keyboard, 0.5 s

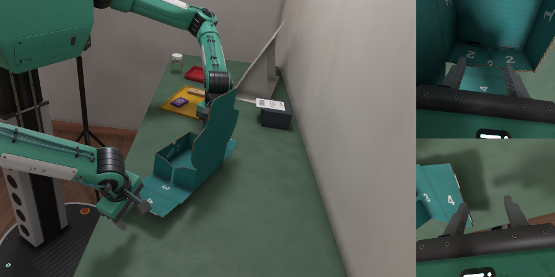R -129 657 625, 15 94 31, -44 34 -83, 60. L 81 647 1013, 1 100 -1, -87 1 50, 63. Base. Camera 731, 6 54 84, 99 -11 0

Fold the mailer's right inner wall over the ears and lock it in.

R> a2 f36 s7 L> d2 w5 x1
